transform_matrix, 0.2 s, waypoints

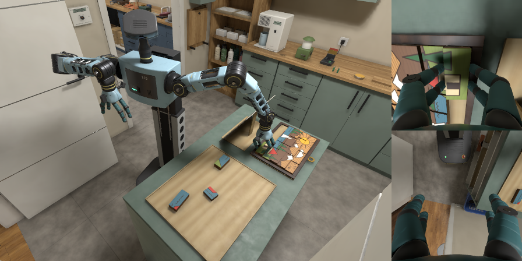R 347 28 1169, 0 0 -100, 0 100 0, 112, tips 19 -66 131, 19 66 131, -19 66 131, -19 -66 131. L -55 687 898, 4 17 -98, -25 -95 -17, 39, tips 19 28 131, 19 -28 131, -19 -28 131, -19 28 131. Base. Camera 902 726 1787, -67 -33 -66, -46 89 2
right matrix: -1.000 0.000 -0.002 0.347 0.000 1.000 -0.002 0.028 0.002 -0.002 -1.000 1.169; gripper: 0.112; thumb: 0.019 -0.066 0.131; index: 0.019 0.066 0.131; middle: -0.019 0.066 0.131; ring: -0.019 -0.066 0.131
left matrix: 0.969 -0.245 0.042 -0.055 -0.249 -0.954 0.168 0.687 -0.001 -0.173 -0.985 0.898; gripper: 0.039; thumb: 0.019 0.028 0.131; index: 0.019 -0.028 0.131; middle: -0.019 -0.028 0.131; ring: -0.019 0.028 0.131
base: 0.000 0.000 0.000

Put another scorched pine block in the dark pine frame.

right matrix: -1.000 0.000 -0.002 0.347 0.000 1.000 -0.002 0.029 0.002 -0.002 -1.000 1.169
left matrix: 0.969 -0.243 0.044 -0.054 -0.247 -0.954 0.171 0.688 0.001 -0.177 -0.984 0.898; thumb: 0.019 0.029 0.131; index: 0.019 -0.029 0.131; middle: -0.019 -0.029 0.131; ring: -0.019 0.029 0.131
